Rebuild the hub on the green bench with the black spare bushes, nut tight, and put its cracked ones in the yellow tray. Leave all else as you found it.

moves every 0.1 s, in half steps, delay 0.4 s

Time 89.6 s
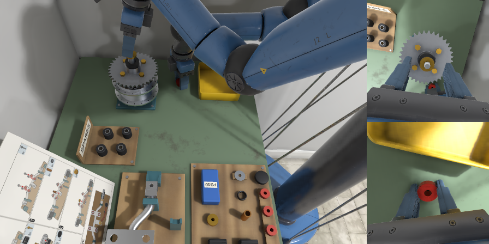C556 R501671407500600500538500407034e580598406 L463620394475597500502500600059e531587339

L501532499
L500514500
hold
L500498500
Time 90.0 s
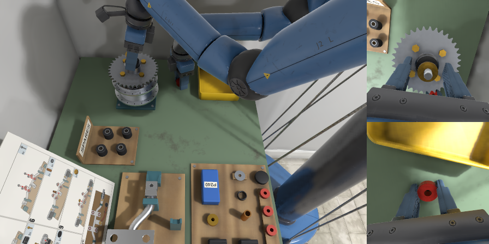C556 R501670407500600500538500407034e580598406 L463634394476597500502500600059e533588338

L500498500500500500477
hold
hold
hold
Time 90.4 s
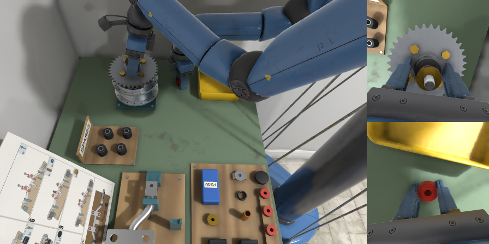C556 R501671407500600500538500407034e580598406 L463638394475597500502500600059e534589337

hold
hold
hold
hold
R500498500499500501514 L500494500
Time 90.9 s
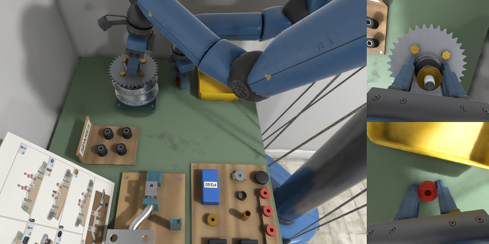C556 R501671407500600500538500407034e580598406 L463638394475597500502500600048e533589337

L500486500
L500472500
L501456501
L501444501
L503430500
L503424500
L501426501
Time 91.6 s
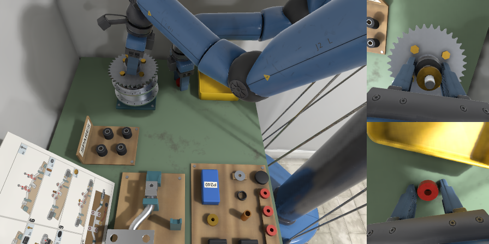C556 R501670407500600500538500407048e580598406 L463637394476597500502500600048e533589337

L501432501
L501440499
L504448493
L509454484
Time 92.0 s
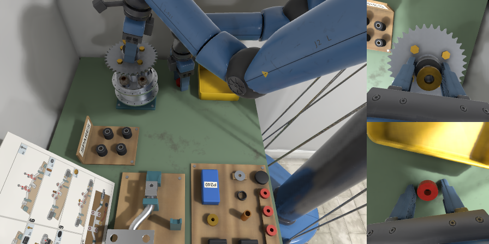C556 R501670407500600500538500407048e580598406 L463624394476597500502500600048e532587339

L517468466
R503496497500504500500 L523486451
R503484497500520500500 L530496433
R503472500500542500500 L535502422
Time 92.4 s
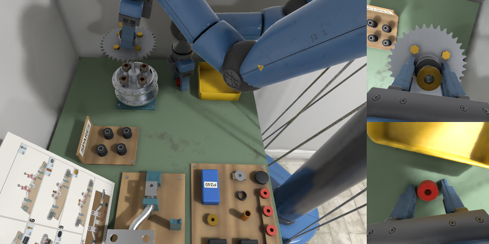C556 R501670407500600500538500407048e580598406 L463612393476597500502500600048e530585341

R503460500500566500500 L542516423
R501456499500586500500 L548534428
R500458500500594500500 L549550442
R500460500500594500500 L548562455
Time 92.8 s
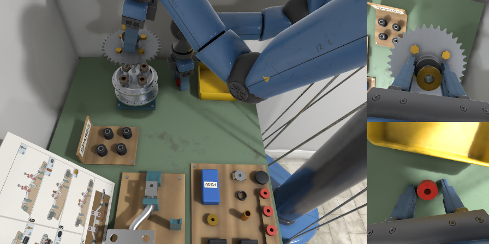C556 R501669407500600500532500405048e580598406 L467609383476597500502500600048e534590335

R497462500500596500500 L549570463
R496466499500596500490 L550570465
R494466497500596500500 L549568463
R493466496500596500500 L549570463
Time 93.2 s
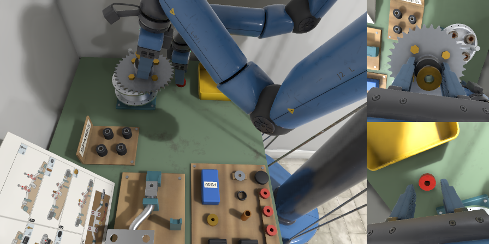C556 R501660407500600500473500404048e581598406 L476617368475597500502500600048e546597322

R490466496500596500500 L546572466
R489468498500596500500 L544570469
R484468497500596500500 L534562477
R481468497500594500500 L525556484
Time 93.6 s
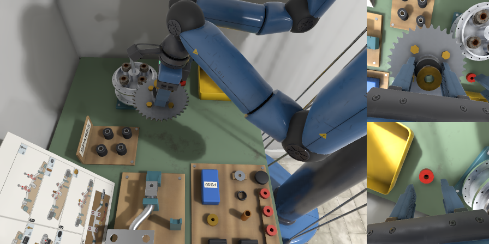C556 R500653407500600500416500446048e580598406 L487634359475597500502500600048e560601310

R477468496500594500500 L515544492
R468466493501592501500 L508534497
R454466491500576500500 L504520498
R437468487500554500500 L503510497
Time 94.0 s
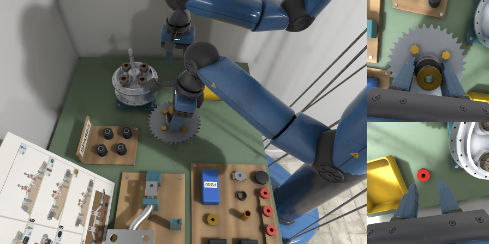C556 R497645406500600500401500516038e576597406 L495651353475597500502500600048e570601301

R422478482500528500500 L501500499
R418488480
R434492487
R458496492500500503500
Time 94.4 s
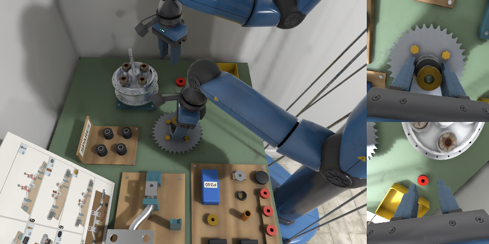C556 R489638405500600500432500573038e568594406 L497661352476597500502500600048e572601299

R483498495
hold
hold
hold
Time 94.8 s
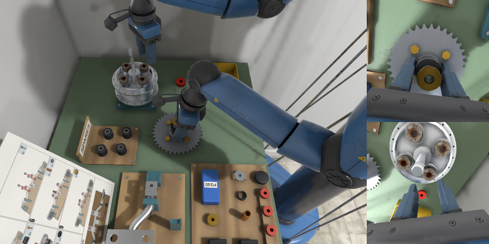C556 R473635401501600500442500581038e552585404 L497661351475597500502500600048e572601299

L503494500
hold
hold
L500494500
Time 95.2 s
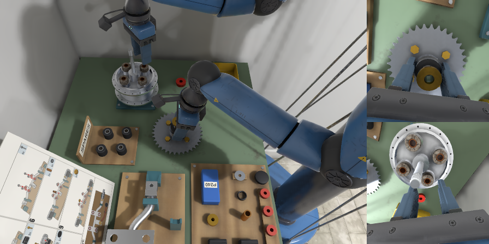C556 R470635400500600500442500581038e550584404 L497661351475597500502500600048e572601299

L503492500
hold
hold
hold
R501500501 L501494501500500500512
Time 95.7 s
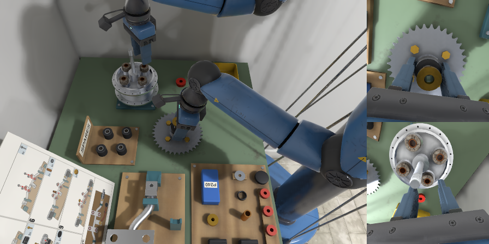C556 R470635400499600500442500581038e550584404 L497661351476597500502500600048e572601299

R503508500 L500498500
R503520500
R501534499
R500540500 L503500500500500500500
R500536500
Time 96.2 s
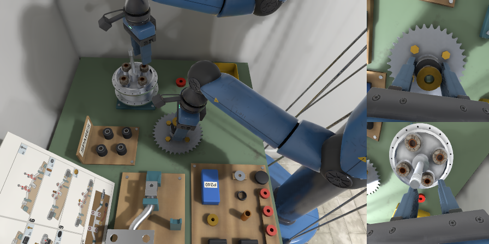C556 R470635401500600500442500581038e550584404 L497661351476597500502500600048e572601299

R500526500500500500479
R501512499
L500496500
L500478500
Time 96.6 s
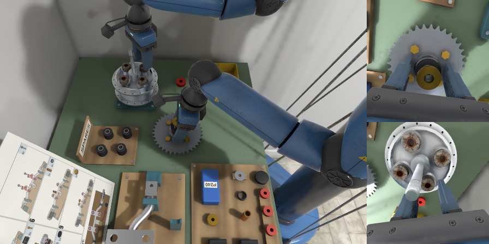C556 R471641400500600500442500581038e551585404 L497661351475597500502500600060e572601299

L499456499
L499432499
L492418500500498500478
L467436500501492496500
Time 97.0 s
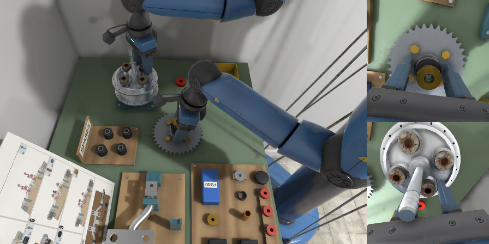C556 R471645400500600500442500581032e551585404 L497661351476597500502500600060e572601299

L442466499502484491500
L419492500505470486500
R500500500 L406512500507458480500
L404530500506454478500
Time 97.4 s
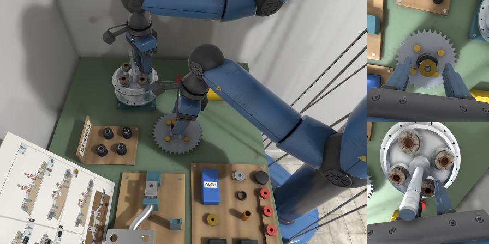C556 R471645400500600500442500581027e551585404 L497647351475597500501500600060e572601300

L409542499505454480500
L418552499503462484500
L431560500502474489500
L457554500500486494500
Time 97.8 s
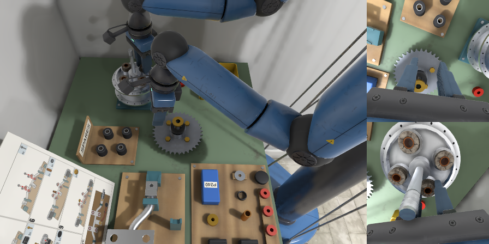C556 R471645400499600500442500581027e551585404 L480644351486599500480497598038e556600311

L483538501
L497520500
hold
hold
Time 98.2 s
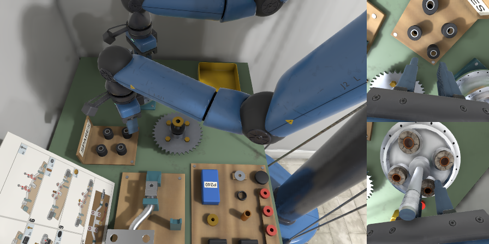C556 R471645400500600500442500581027e551585404 L462656351500600500453500588038e535595318

hold
hold
L500500500
L499500501
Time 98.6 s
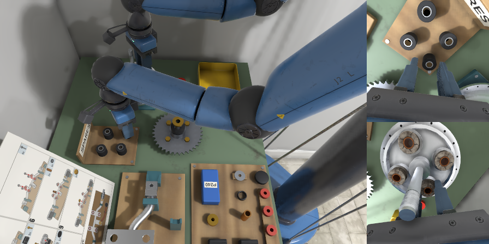C556 R471645400500600500442500581027e551585404 L460661351500600500451500587038e532593319

hold
L499500501
hold
hold
hold
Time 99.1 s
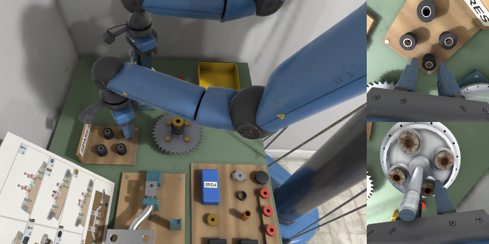C556 R471645400500600500442500581027e551585404 L460661351500600500451500587038e532593319

R500492500 L501508501
R500482500 L500514503
R500468500 L500516503
R501462501 L501514501500500500479
R501460499 L503508500
R503468500 L501502499
R503486500
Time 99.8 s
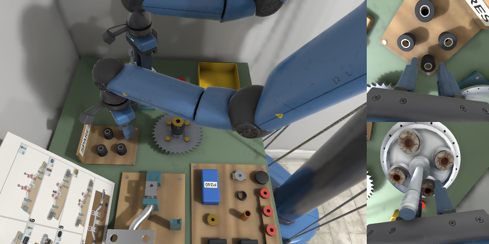C556 R470644400500600500442500581027e551585404 L459663352500600500451500587038e532593320

R500496500
hold
hold
hold
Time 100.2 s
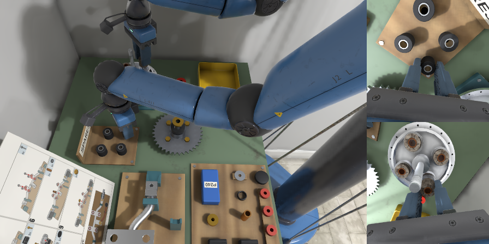C556 R471637400499600500442500581027e551585404 L459665352500600500451500587027e531593320

hold
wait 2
R497500500
hold
R499500501
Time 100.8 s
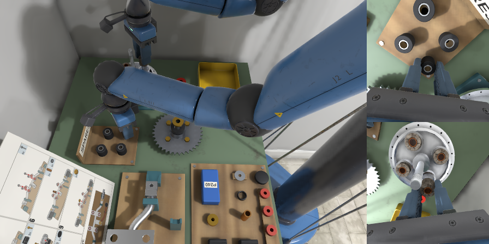C556 R471636400500600500442500581027e551585404 L459665352500600500451500587027e531593320

L500500500
hold
R503500500
R514498502500498500500
R533498505500494500500 L500498500
R562498512500486500500 L500484500
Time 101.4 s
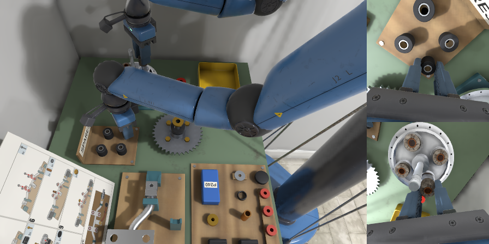C556 R470637401500600500442500581027e550584404 L459665352500600500451500587027e531593320

R584498517499478499500 L501462501
R599504519500472497500 L505432507500498500500
R602510518501468499500 L511412515500496500500
R602520518501464499500 L522410536500486500500
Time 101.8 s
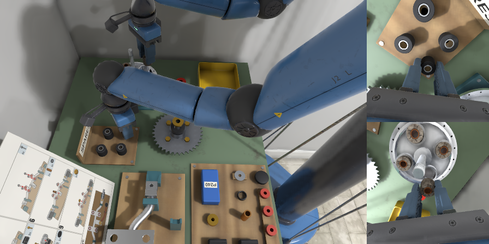C556 R475636401499600500439500579027e554587404 L459665352500600500451500587027e531593320

R599526519500462500500 L533420556500476500500
R597528520499462499500 L541436574500468500500
R597530520500462497500 L546454587500464497500
R596532519501464499500 L551474593500464497500
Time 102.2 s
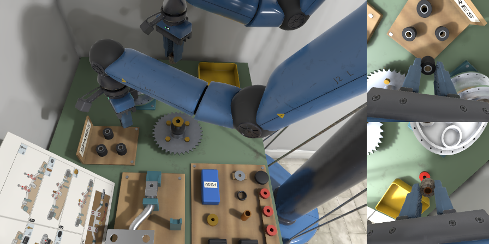C556 R497638405499600500423500564027e572596406 L461649355499600500449500586027e533593320

R596532519500466500500 L551488593500468500500
R590536519500470500500 L545494591501478501500
R582538517500476500500 L533496586501490499500
R560532514501484499500 L500498578501496499500
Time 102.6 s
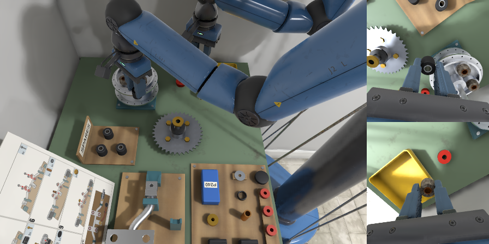C556 R518644409500600500408500539027e594601406 L470637371500600500429500571027e535593325

R536522508501492499500 L467500570
R514512505 L457500551
L463500529
R500500500500500500500 L479500511
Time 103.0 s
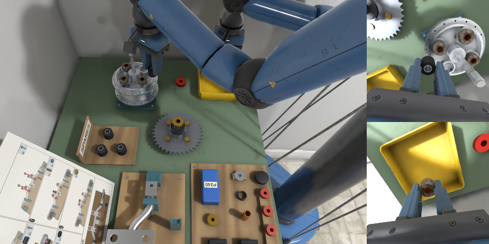C556 R537652413500600500402500519027e615600405 L479636391500600500420500560027e535590334

L495498503
hold
R501498499
hold
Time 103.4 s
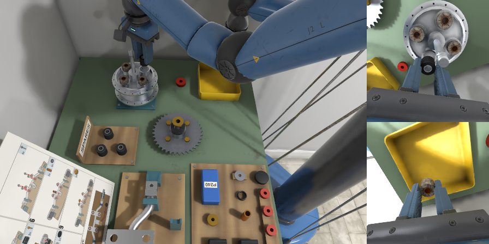C556 R540655414500600500401500517027e619599404 L471636401500600500420500560027e527583344

hold
R499512501 L499504499499500499500
R500526500 L499510499496500496500
R500540500 L500516500491500492500
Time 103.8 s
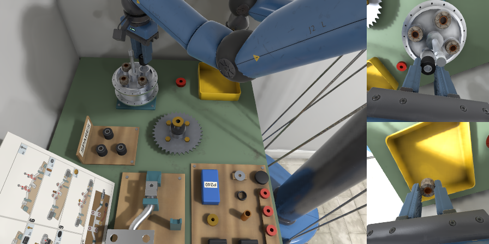C556 R540654414500600500401500516027e619599404 L471636401500600500420500560027e527582344

R500548500 L500520500487500488500
R501540501 L500518500488500489500
R501526501500500500510 L500516500494500492500
R501512499500500500507 L500512500497500495500
